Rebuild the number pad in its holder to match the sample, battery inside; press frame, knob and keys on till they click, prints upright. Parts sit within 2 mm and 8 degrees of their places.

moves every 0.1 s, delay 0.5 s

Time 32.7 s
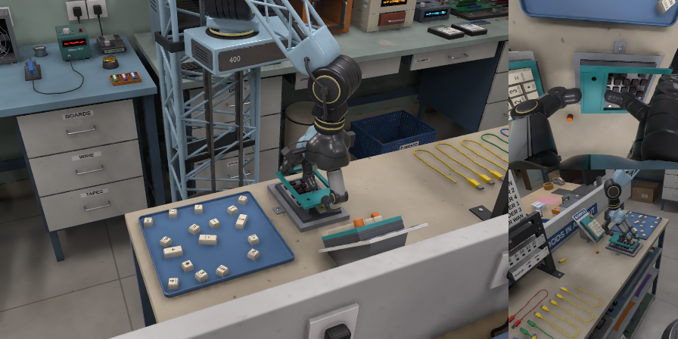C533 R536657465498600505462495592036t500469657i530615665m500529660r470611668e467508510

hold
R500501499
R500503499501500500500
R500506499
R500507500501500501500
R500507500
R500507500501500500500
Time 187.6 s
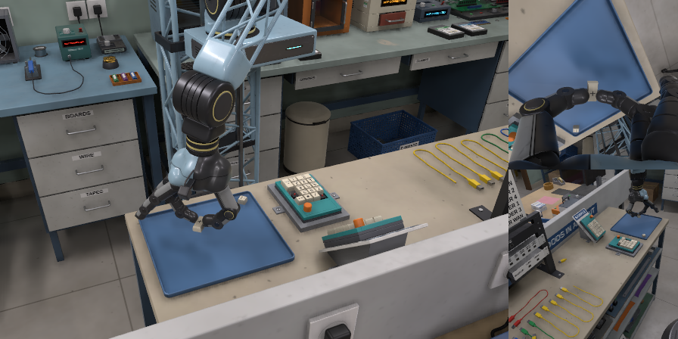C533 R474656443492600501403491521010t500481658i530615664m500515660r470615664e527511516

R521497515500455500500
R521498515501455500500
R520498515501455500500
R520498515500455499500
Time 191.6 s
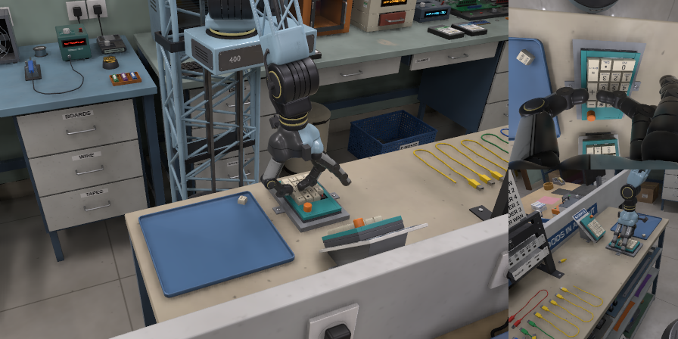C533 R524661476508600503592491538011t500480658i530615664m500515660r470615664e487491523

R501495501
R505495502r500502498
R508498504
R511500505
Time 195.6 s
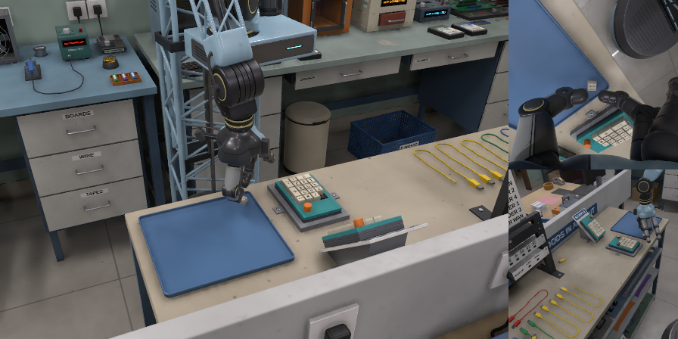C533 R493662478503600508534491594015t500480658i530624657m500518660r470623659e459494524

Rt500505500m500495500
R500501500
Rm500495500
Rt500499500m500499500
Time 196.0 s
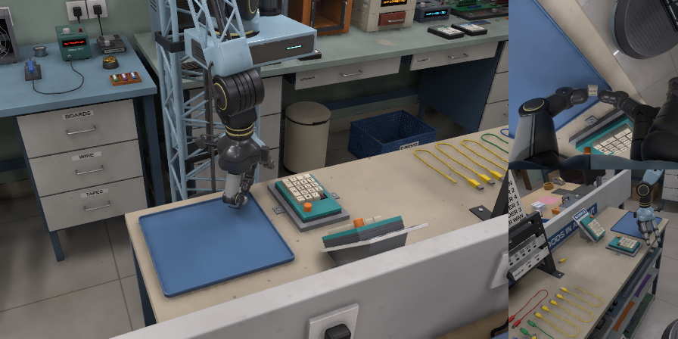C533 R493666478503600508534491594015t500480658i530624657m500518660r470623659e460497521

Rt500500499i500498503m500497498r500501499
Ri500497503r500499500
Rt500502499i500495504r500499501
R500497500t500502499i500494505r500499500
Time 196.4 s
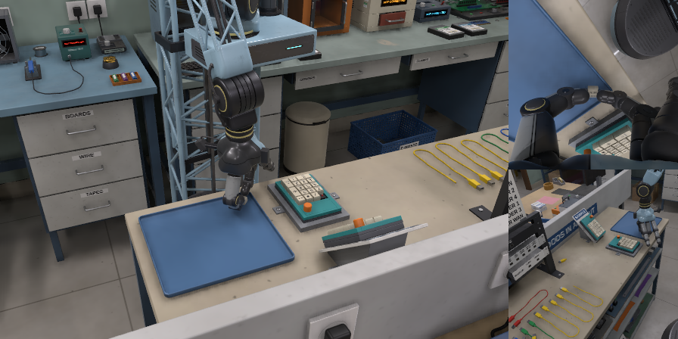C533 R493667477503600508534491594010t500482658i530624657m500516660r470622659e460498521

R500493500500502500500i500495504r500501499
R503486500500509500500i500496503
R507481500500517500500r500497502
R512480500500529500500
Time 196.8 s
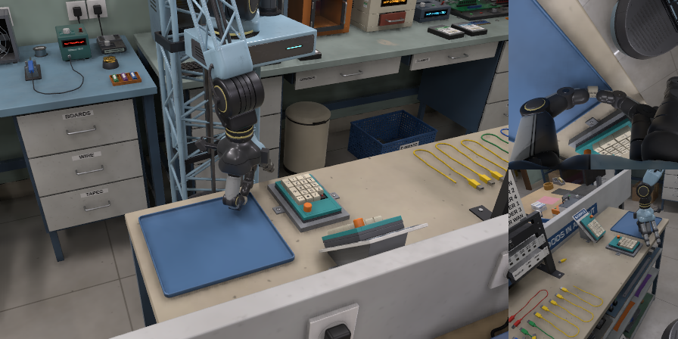C533 R493667477503600508534491594010t500481658i530622659m500515660r470619662e460498521

R516483500500538500500
R518487500500542500500
R518490500500543499500
R517492499500543499500
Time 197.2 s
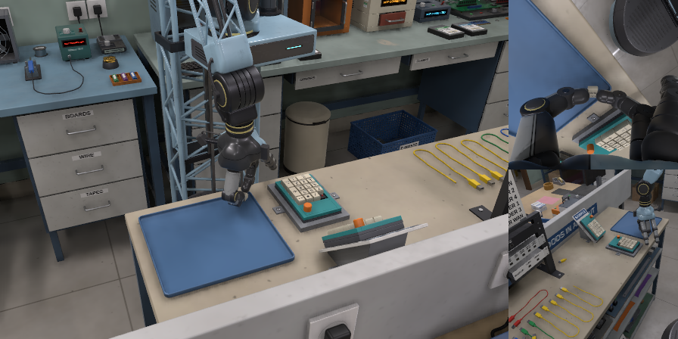C533 R494663477503600508542492590010t500482658i530616664m500515660r470619661e460496522

R516494500501543500500
R517495500501542500500
R518496500500542500500
R518496500500542500500
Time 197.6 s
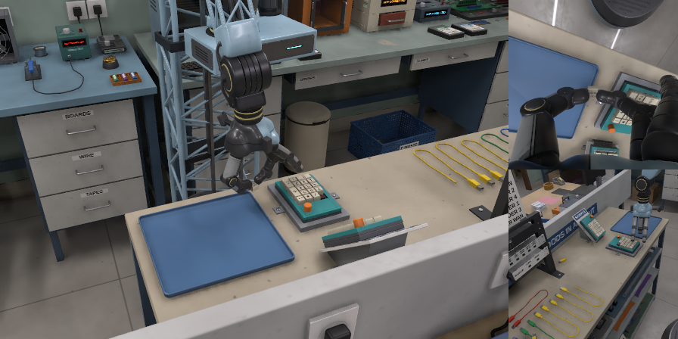C533 R501657477507600505582492556010t500482658i530615664m500515660r470616664e468489528

R518496500500543500500e540493510
R518497500500543500500e542495511
R518497499500542500500e542497511
R518498499500541501500e540499511
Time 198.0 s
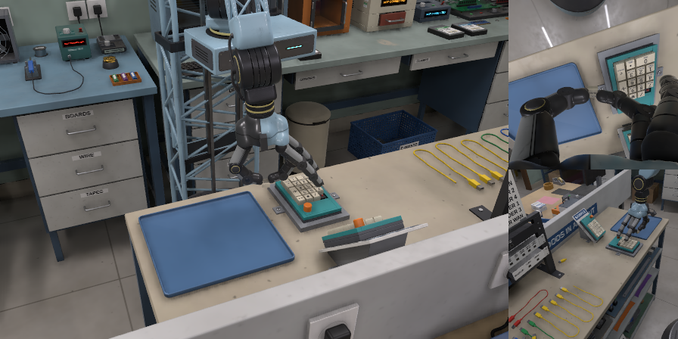C533 R509654477509600499599491490010t500482658i530615664m500515660r470616664e482485531

R517499500500540501500e540500511
R517500500500539500500
R517499500500538500500
R517500500500538501500
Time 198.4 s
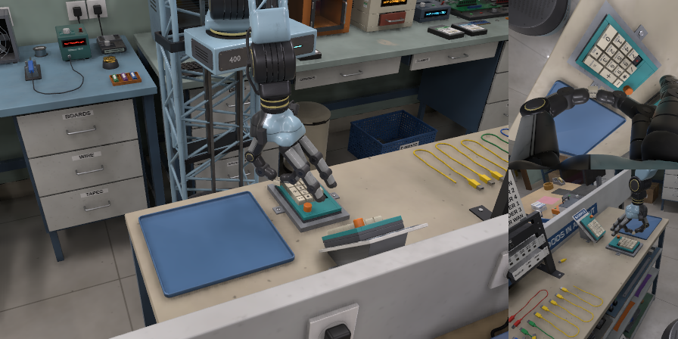C533 R515653477507600495580491440010t500482658i530615664m500515660r470616664e495483534

R517500500500539501500
R517501499500540501500
R517502499500541500500
R518502499500542500500
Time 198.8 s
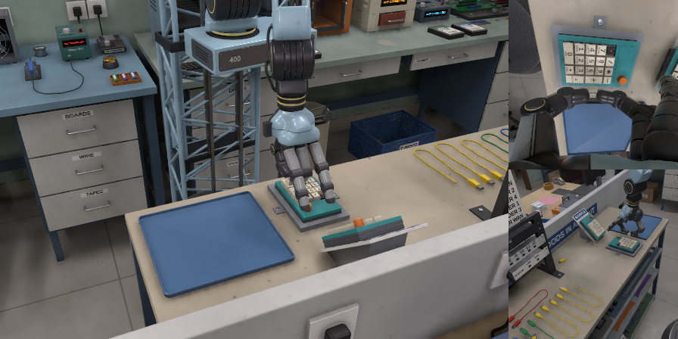C533 R523653476503600492527492404010t500482658i530615664m500515660r470616664e514483540

R519503499500543501500
R518504499500542501500
R518506499500541501500
R514506499500535500500
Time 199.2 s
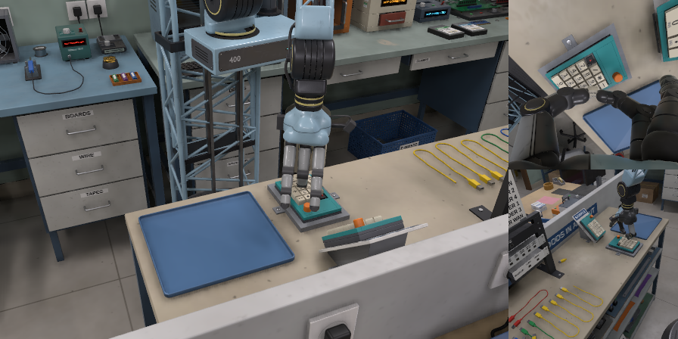C533 R529653476498600492478492403010t500482658i530615664m500515660r470616664e527485543

R511507499499525500500
R506507499499514500500
hold
R500501500500501500500
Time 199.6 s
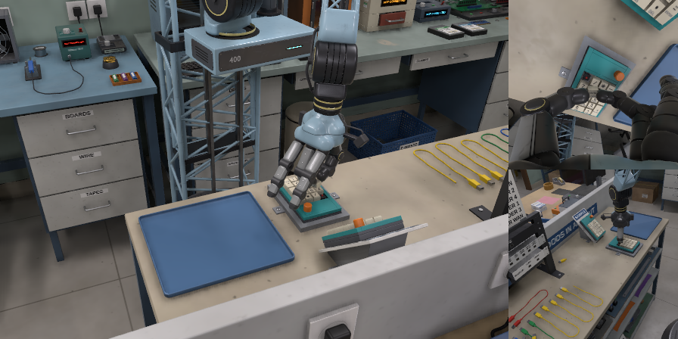C533 R537654476493600495421492439010t500482658i530615664m500515660r470616664e549494550

hold
hold
hold
hold
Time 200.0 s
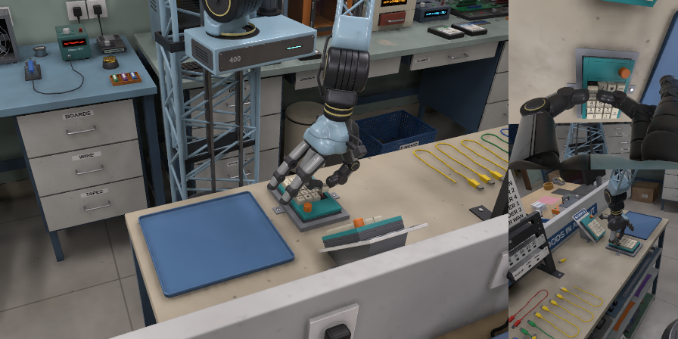C533 R540657475492600496409491460010t500482658i530615664m500515660r470616664e555498551

hold
R500501500
R500503500500501500500
R500506500e506506498
R500508500m500498499e506507497
R500508500t500501500m500499500e503506496
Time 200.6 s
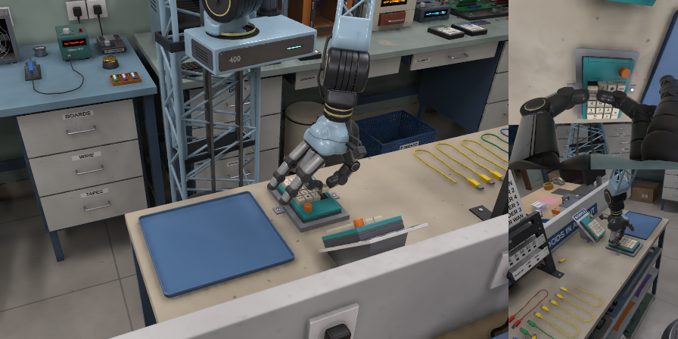C533 R540657475492600496409491460010t500482658i530615664m500515660r470616664e556498551

R499505500t500499500m500501500e500503496
R499502500e500502498
R500501500t500498500m500502500e500501499
Ri500504497m500503500r500504497e500501499
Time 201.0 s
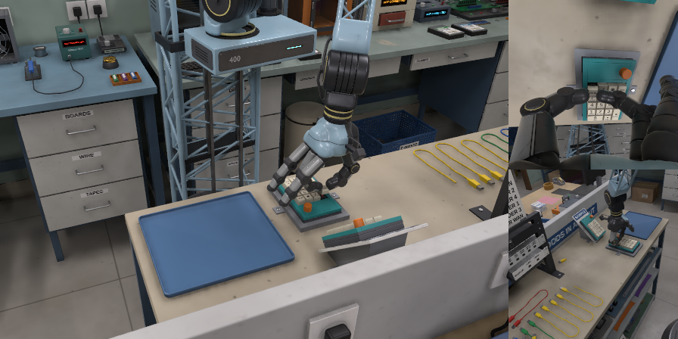C533 R540659475492600496408491461010t500482658i530615664m500515660r470616664e557500550

Ri500506495r500506495
R500500500i500507494r500507494
Ri500506496r500506496
Ri500504497
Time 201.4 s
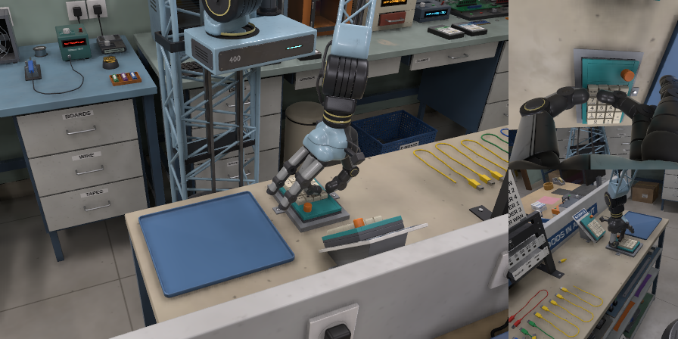C533 R540661475492600496408491461011t500481658i530615664m500516660r470616664e557500549

R500497500r500502498
R499494500
R495495498
R491498496
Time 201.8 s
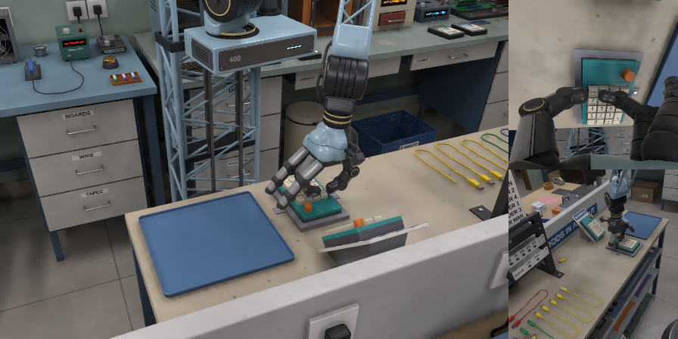C533 R540661475492600496408491461015t500480658i530622659m500518660r470622659e557501549

R489500495r500501500
R490501495
R493504497
R497506499
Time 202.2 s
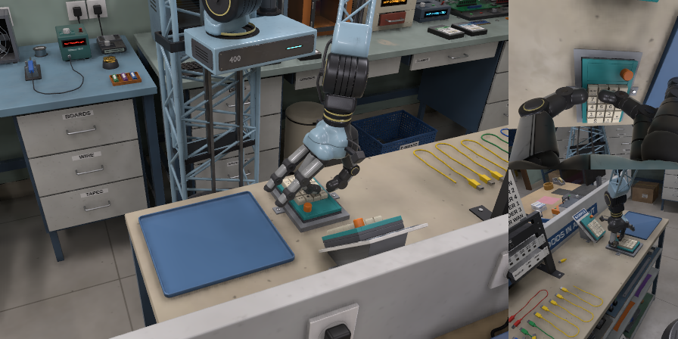C533 R540659475492600496408491461015t500480658i530624657m500518660r470624657e557500549

R500506500
R500506500
R499506500
Rt500498502
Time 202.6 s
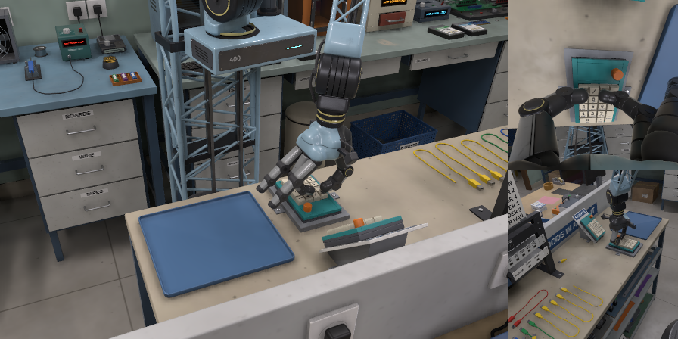C533 R536659473492600496408491461015t500480658i530624657m500518660r470626656e555500547

Rt500498503
Rt500497504
R499504499
R499501499
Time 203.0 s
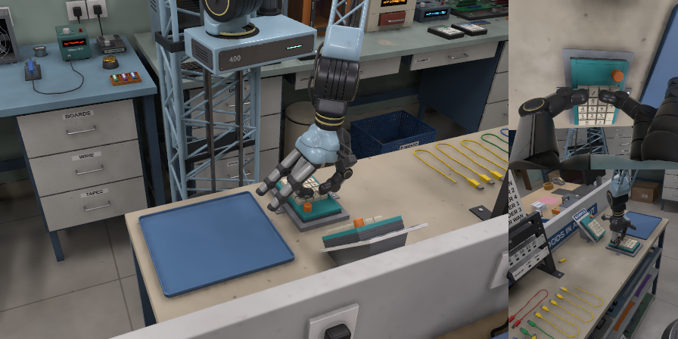C533 R536661473493600497408492461014t500481656i530624657m500518660r470625657e555500546

R499498500t500497504
R499492500t500497504
R499485502t500495503m500502500
R496471506501500499500t500494500m500505500
R493461511502500498500t500493498m500508500
R489454514502501497500t500491499m500511500
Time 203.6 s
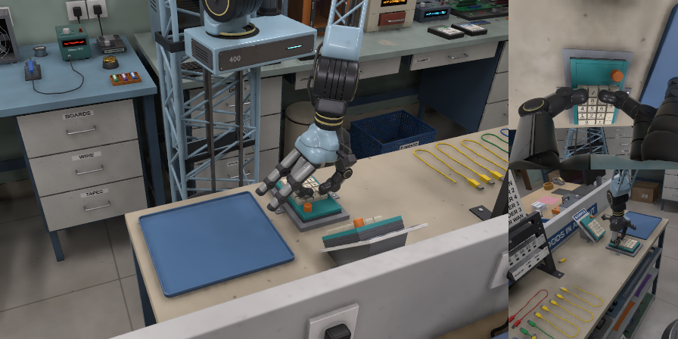C533 R536660473493600497408492461015t500480657i530624657m500518660r470625657e554500546

R488453517502500496500t500490499m500512500
R489453517502500496500t500488504m500512505
R491455514502500497500t500489508m500511509
R495465509502500498500
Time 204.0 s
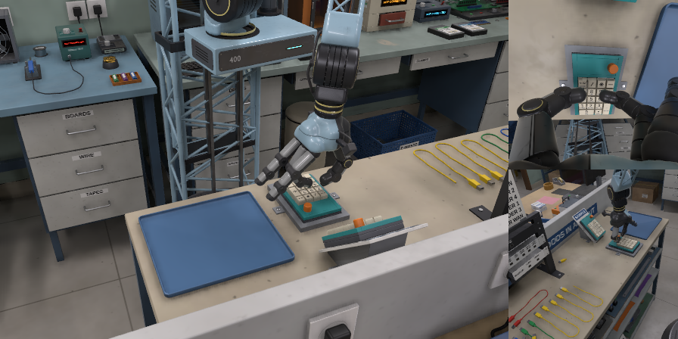C533 R535652475493600497408493461022t500475660i530624657m500521660r470625657e553496550

R498477504
R499490500m500501501
Rt500499501
Rt500500499
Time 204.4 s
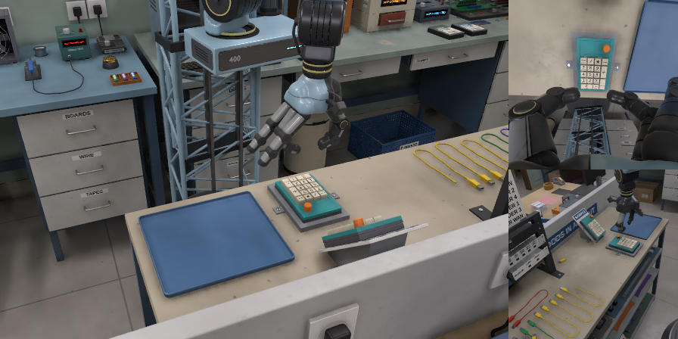C533 R530630482499600499408499461051t500462662i530624657m500537665r470625657e539479564

R500500500
Rt500500499
hold
hold
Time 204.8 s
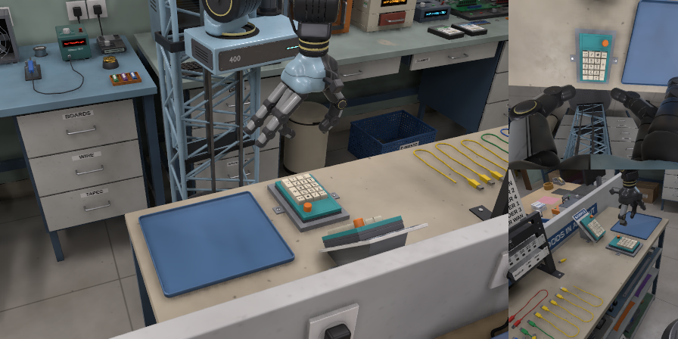C533 R529624483500600500408500461059t500458668i530624657m500540669r470625657e535476568

hold
hold
hold
hold
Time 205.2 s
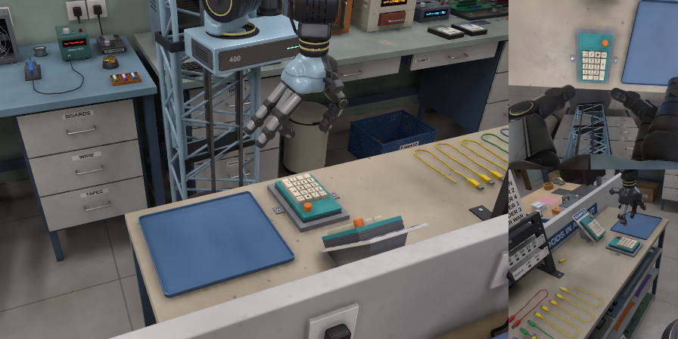C533 R529624483500600500408500461059t500458667i530624657m500540669r470625657e536476568

hold
hold
hold
hold
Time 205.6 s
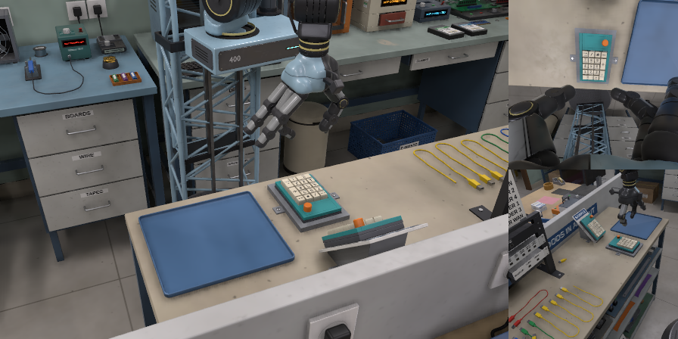C533 R529624483500600500408500461060t500457667i530624657m500540669r470625657e536476568

hold
hold
hold
hold
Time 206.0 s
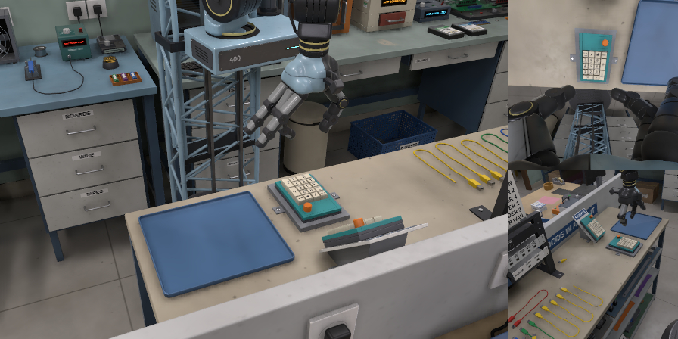C533 R529624483500600500408500461060t500457667i530624657m500540669r470625657e536476568

done
